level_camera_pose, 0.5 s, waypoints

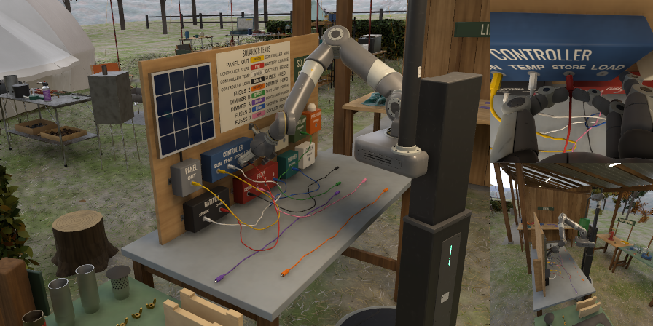R -19 630 1793, -55 69 46, 64 0 77, 5, tips 0 -17 159, 30 95 177, 0 12 162, -30 95 176. Base. Camera 851, -1 33 94, 100 4 0
R495657698445569546564500577005t500500500i500500500m500500500r500500500 B500500500

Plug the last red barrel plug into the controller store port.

R494657699431546556563500578000t500521486m500470477
